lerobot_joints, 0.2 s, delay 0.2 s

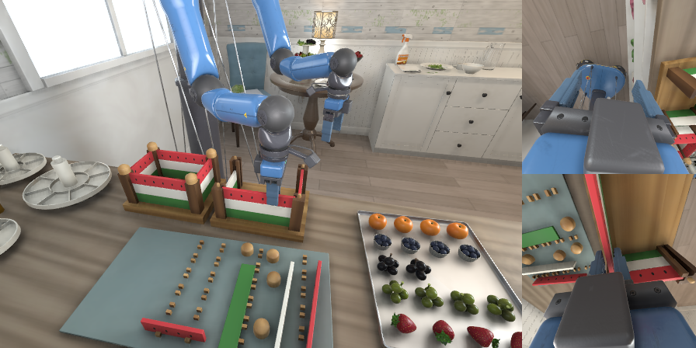R joints 20 18 84 0 -102 139, 518 -376 122, 0 0 -100, -36 93 0, 20. L joints -27 26 80 0 -106 27, 532 -14 164, 0 0 -100, 0 -100 0, 94. Torso joints 804. Base. Camera 768 -806 539, -46 68 -57, 83 55 -1
{"right_j1.pos": 20.1, "right_j2.pos": 18.0, "right_j3.pos": 84.2, "right_j4.pos": -0.2, "right_j5.pos": -102.0, "right_j6.pos": 139.0, "right_grip.pos": 21, "left_j1.pos": -27.0, "left_j2.pos": 25.7, "left_j3.pos": 79.8, "left_j4.pos": 0.0, "left_j5.pos": -105.6, "left_j6.pos": 27.0, "left_grip.pos": 100, "t1.pos": 804.4, "forward.pos": 0.0, "left.pos": 0.0, "turn_left.pos": 0.0}

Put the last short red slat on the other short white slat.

{"right_j1.pos": 22.1, "right_j2.pos": 20.1, "right_j3.pos": 88.3, "right_j4.pos": -0.8, "right_j5.pos": -108.5, "right_j6.pos": 129.4, "right_grip.pos": 25, "left_j1.pos": -27.0, "left_j2.pos": 25.8, "left_j3.pos": 79.8, "left_j4.pos": 0.0, "left_j5.pos": -105.6, "left_j6.pos": 27.0, "left_grip.pos": 100, "t1.pos": 804.3, "forward.pos": 0.0, "left.pos": 0.1, "turn_left.pos": 0.0}
